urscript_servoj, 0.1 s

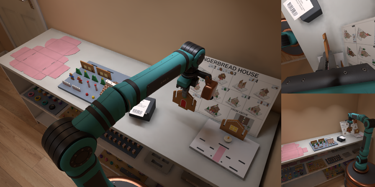R joints 31 -8 102 1 86 81, 500 -266 217, 0 1 -100, 92 -38 0, 5. Camera -227 -277 959, 66 21 -72, 25 -97 -5
servoj([0.5498, -0.1404, 1.7796, 0.0112, 1.5016, 1.4137])
rq_move(243)

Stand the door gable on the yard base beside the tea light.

servoj([0.7086, -0.1184, 1.7650, 0.0013, 1.4912, 1.2679])
rq_move(255)
